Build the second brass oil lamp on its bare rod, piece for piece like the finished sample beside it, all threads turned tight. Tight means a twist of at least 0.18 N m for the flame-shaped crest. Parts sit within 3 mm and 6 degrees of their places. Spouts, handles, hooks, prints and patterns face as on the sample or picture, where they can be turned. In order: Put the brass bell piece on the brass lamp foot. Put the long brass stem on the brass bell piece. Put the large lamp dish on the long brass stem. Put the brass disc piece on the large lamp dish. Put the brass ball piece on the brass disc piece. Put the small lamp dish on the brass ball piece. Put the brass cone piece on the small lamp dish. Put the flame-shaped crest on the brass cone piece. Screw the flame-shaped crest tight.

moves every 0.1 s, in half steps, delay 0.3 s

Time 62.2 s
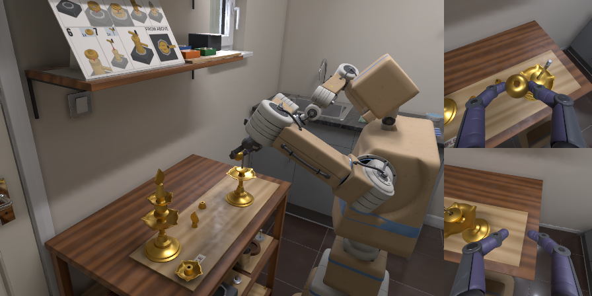C524 R564634570434571525535500594032t500475646i500524646e643560587 L526625514462574555582500557031t500523645i500475646e534563426

L518480507e506494504
L510488502t500467484i500548471e503498501
L506492499502502499500
hold
hold
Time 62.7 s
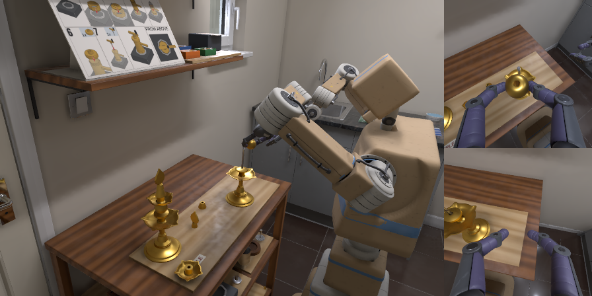C524 R564634570434571525535500594032t500475646i500524646e643561587 L536616519467574558587501549031t500523645i500475646e540557429

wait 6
L500498496
hold
L500498496
hold
hold
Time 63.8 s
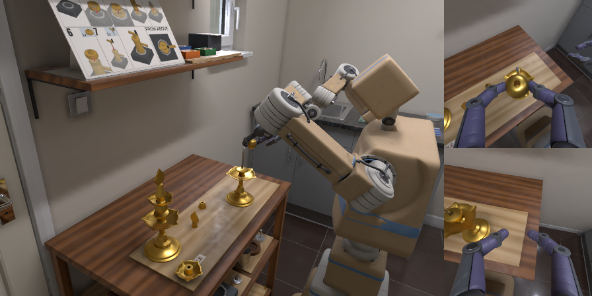C524 R564634570434571525535500594032t500475646i500524646e643561587 L537616519468574559588500548031t500523645i500475646e540557429

L496496511
L488496527497500499500
L479498542
L476500548
L480504539
L487504525
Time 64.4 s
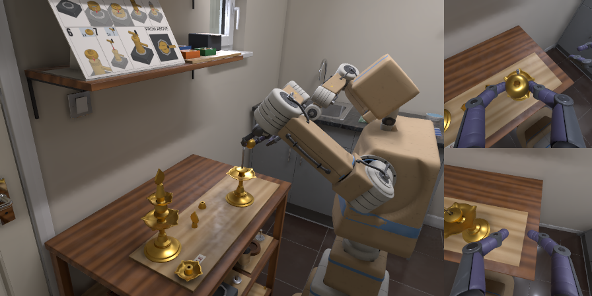C524 R564634569434571525535500594032t500475646i500524646e643561587 L535616522468575558588500548031t500523645i500475646e540557431

L493506510
L498508501
L503508497500500500500
L503506497
L503506497
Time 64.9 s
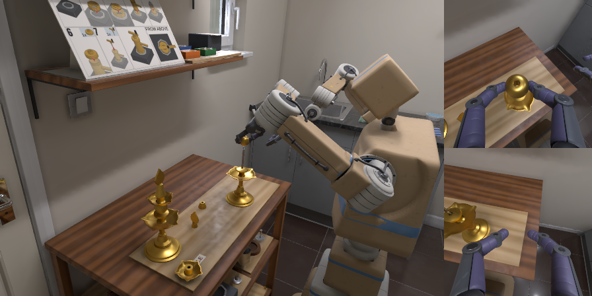C524 R564634570434571525535500594032t500475646i500524646e643560587 L531618531468575558588500548031t500523645i500475646e541560438

L501506497
hold
hold
hold
L502518495
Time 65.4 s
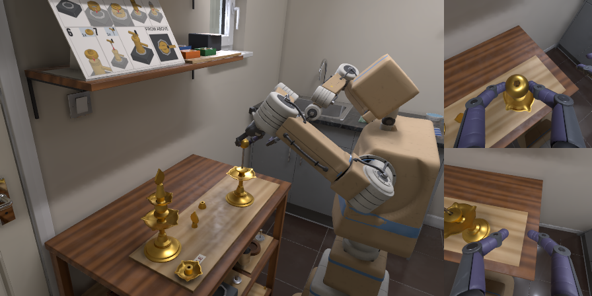C524 R564634570434571525535500594032t500475646i500524646e643561587 L531621531468575558588500548031t500523645i500475646e541562439

L502544495
L503568497
L501578497
L501576497
L503562497
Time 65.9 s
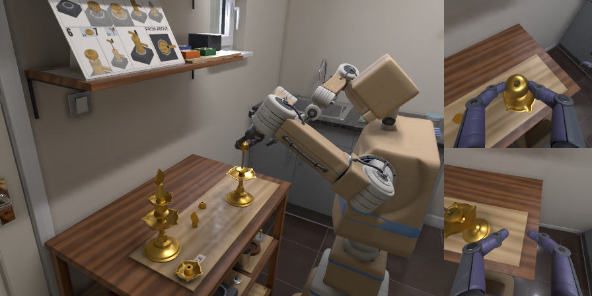C524 R564634570434571525535500594032t500475646i500524646e643561587 L531624531468575557588500548031t500523645i500475646e539564439

L503544497
L503524497
L500508496
hold
hold
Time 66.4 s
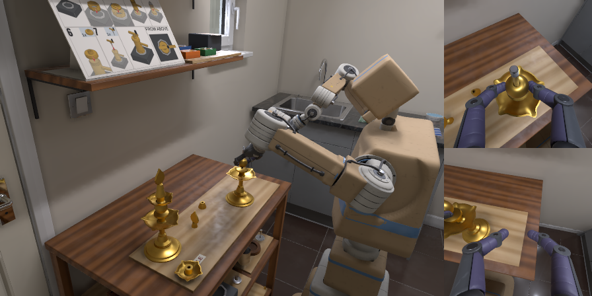C524 R564634570434571525535500594032t500475646i500524646e643561587 L531643531468575558588500548032t500523645i500475646e536574442

Li500548470
L501500497t500475489i500539480
Lt500491498i500515496
Lt500501500i500499500
Lt500503500i500497500
Lt500505500i500496500
Lt500509500i500492500
Lt500508500i500494500
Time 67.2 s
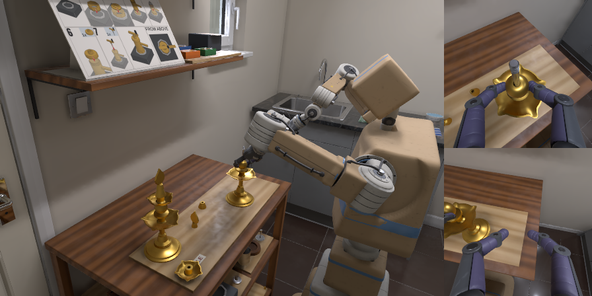C524 R564634570434571525535500594032t500475646i500524646e643561587 L531645531468575558588500548034t500524646i500474646e535575442

Li500496500
Li500499500
hold
hold
L511478484
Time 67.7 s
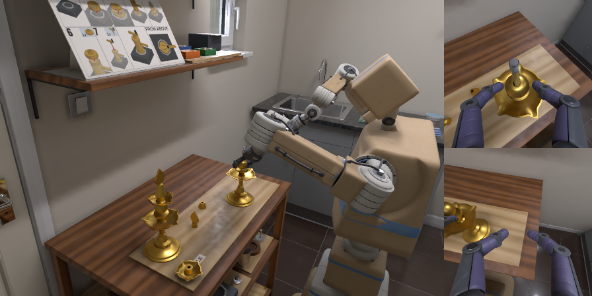C524 R564634570434571525535500594032t500475646i500524646e643561587 L531645531468575558588500548051t500534646i500466646e535575442

L517462468
L515456450501494502500
L504466435501488502500e500464465
L486490421501478502500
L469516411502470504500
L458534401501464506500
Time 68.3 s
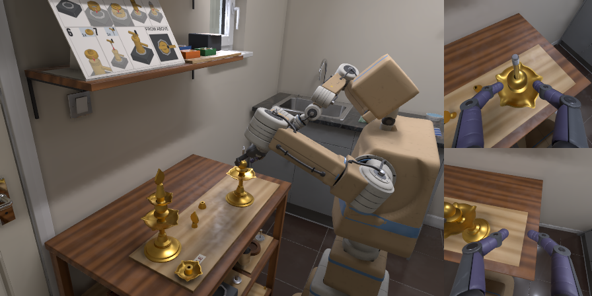C524 R564634570434571525535500594032t500475646i500524646e643561587 L533640525467575557587500549052t500534646i500466646e535571438

L455536400501462506500
L456534401502462505500e501492487
L456536401502462505500e511476495
L454536398501460506500e512478503
L455536400501460506500e501500506
